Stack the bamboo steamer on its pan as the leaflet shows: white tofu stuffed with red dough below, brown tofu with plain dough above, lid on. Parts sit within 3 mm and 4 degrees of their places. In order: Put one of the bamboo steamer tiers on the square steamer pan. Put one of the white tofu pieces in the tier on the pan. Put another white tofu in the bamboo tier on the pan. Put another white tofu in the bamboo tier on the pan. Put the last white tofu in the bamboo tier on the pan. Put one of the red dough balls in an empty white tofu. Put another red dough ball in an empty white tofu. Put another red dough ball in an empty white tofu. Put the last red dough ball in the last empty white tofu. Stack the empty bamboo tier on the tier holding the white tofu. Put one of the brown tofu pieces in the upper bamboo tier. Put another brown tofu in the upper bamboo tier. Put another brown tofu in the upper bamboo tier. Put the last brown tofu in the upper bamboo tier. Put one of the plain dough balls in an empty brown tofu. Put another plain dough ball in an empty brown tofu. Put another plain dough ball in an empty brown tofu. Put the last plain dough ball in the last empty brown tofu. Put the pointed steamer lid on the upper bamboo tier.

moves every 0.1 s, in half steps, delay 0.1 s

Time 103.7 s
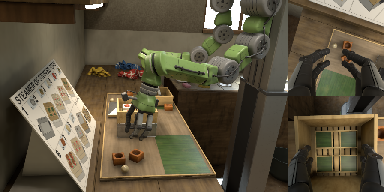C520 R524632629529596503511500401126t518426647i518575646m482575647r482426647e582565615 L496606451473596488461500592031t518523646i518476646m482476647r482524647e580557495

R502498499
R502486499t500493496i500506497m500507496r500493496
R501472498t500490494i500510495m500510494r500492494
R498452486500494500500t500487493i500514493m500512493r500493495
R492438469500486500500t500485492i500516492m500516491r500490494
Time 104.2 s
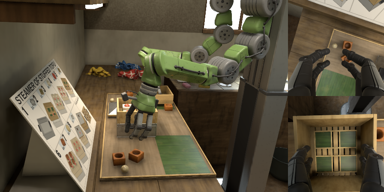C520 R524624627529596504514500401126t518425645i518574646m482574646r482425645e583563615 L496606451473596488461501592031t518523646i518476646m482476647r482524647e580557495

R486432446499476498500t500487494i500517491m500518490r500487493
R481432428499466498500t500489496i500519490m500517492r500488495
R477436421500462500500
R476440417500464500500
R477444419498464499500
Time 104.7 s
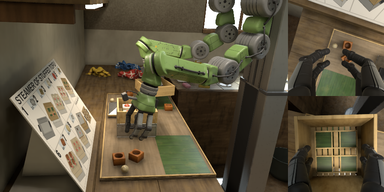C520 R519609609527595513542501409126t518426647i518575646m482575646r482426646e579554609 L496606451473596488461501592031t518523646i518476646m482476647r482524647e580557495

R477448421498464499500
R477450421498464501500
R479452419498464501500
R479466419498464501500
R479480421500464500500
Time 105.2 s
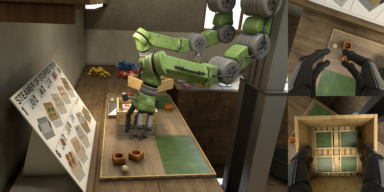C520 R512597587521595521571500429126t518426647i518575646m482575646r482426646e571544600 L496606451473596488461501592031t518523646i518476646m482476647r482524647e580557495

R480490423500462500500
R480496423498462501500
R479498421498464501500
R477498421498464501500
R478498423496464501500
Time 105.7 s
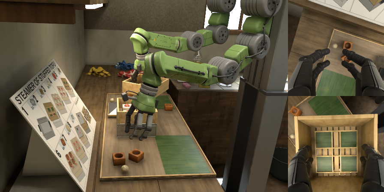C520 R505596565513595528591499459126t518426647i518575646m482575646r482426646e563541588 L496606451473596488461501592031t518523646i518476646m482476647r482524647e580557495

R480498423497464503500
R480496423499462502500
R480496423498462501500
R478498423496464501500
R479498427497464503500
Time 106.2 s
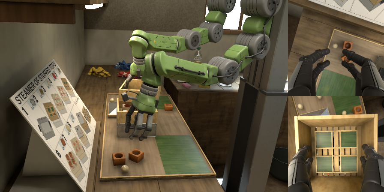C520 R499596543504595530600498493126t518426647i518576646m482575646r482426646e556537573 L496606451473596488461500592031t518523646i518476646m482476647r482524647e580557495

R482500439497470503500
R488502454499478502500
R494500477499488502500
hold
hold
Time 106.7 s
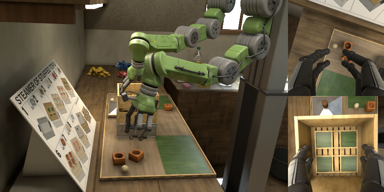C520 R496597532498595530599499511126t518426647i518576646m482575646r482426646e554534566 L496606451473596488461500592031t518523646i518476646m482476647r482524647e580557495

hold
R501498504498500501500
hold
R501502504
R502510506501500502500
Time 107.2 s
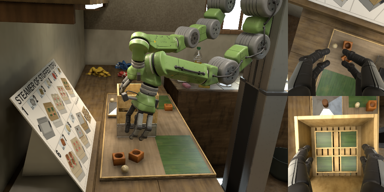C520 R495597532497596529599500511126t518426647i518576646m482575646r482426646e554535567 L496606451473596488461500592031t518523646i518476646m482476647r482524647e580557495

R500514506
R502514506
R501508504
R503508503
R502504501
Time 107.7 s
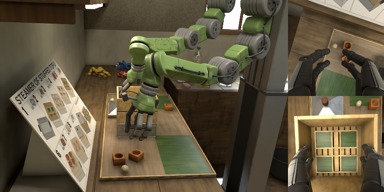C520 R495602533497595530599500511126t518427647i518576646m482576646r482426646e554536567 L496606451473596488461500592031t518523646i518476646m482476647r482524647e580557495

hold
hold
Rt500502500i500496501m500495501r500503500
Rt500505500i500493501m500493501r500505500
Rr500506500
R503500503t500505500i500494500m500494500
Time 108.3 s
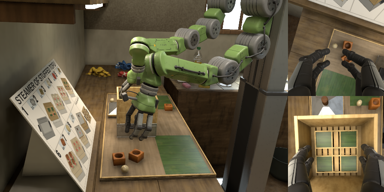C520 R495602532496595529599500511123t518431647i518570647m482570647r482431647e554536567 L496606451473596488461500592031t518523646i518476646m482476647r482524647e580557495

Rt500506502i500490503m500489503r500511503
Rt500521504i500467504m500467504r500533504
Rt500500501i500497501m500497501r500503501
Rt500508501i500485501m500486501r500514501
R503498503t500489496i500518496m500518496r500481496
